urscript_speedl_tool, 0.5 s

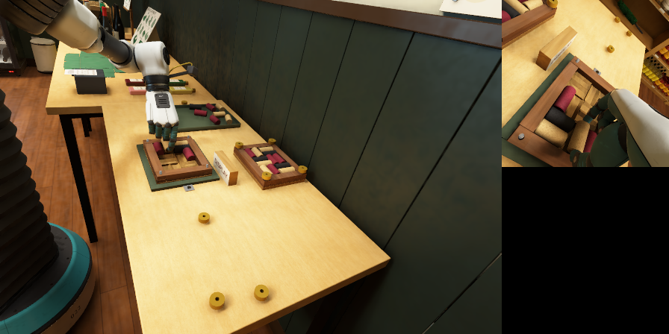R -181 381 686, -7 99 14, 47 16 -87, 27, tips 14 17 124, 14 75 125, 6 45 63, -10 43 56, -22 41 51. Base. Camera 430, 8 53 84, 99 -15 0

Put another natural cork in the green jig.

speedl(in_tool([-0.002, 0.002, 0.017, 0.00, 0.00, 0.00]), a=5)
rq_move(224)
set_thumb([0.000, 0.000, 0.000])
set_index([0.000, 0.000, 0.000])
set_middle([0.000, 0.000, 0.000])
set_ring([0.000, 0.000, 0.000])
set_little([0.000, 0.000, 0.000])
set_base([0.000, 0.000, 0.000])
